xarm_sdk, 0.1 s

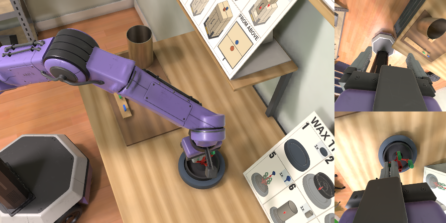R 348 -689 99, 6 13 -99, 92 -39 0, 7. L 462 -52 309, 0 0 -100, 0 -100 0, 94. Base. Camera -30 -946 1010, 39 39 -84, 71 -71 0
right.set_servo_cartesian([347.7, -688.9, 99.3, 179.9, -8.2, 66.8])
right.set_gripper_position(61)
left.set_servo_cartesian([461.5, -51.5, 309.3, 180.0, 0.0, 0.1])
left.set_gripper_position(850)
base.move(0.0, 0.0, 0.0)

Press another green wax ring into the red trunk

right.set_servo_cartesian([347.8, -689.1, 99.0, 180.0, -8.2, 66.7])
right.set_gripper_position(160)
left.set_servo_cartesian([461.5, -51.6, 309.3, 180.0, -0.1, 0.1])
base.move(0.1, 0.0, 0.0)
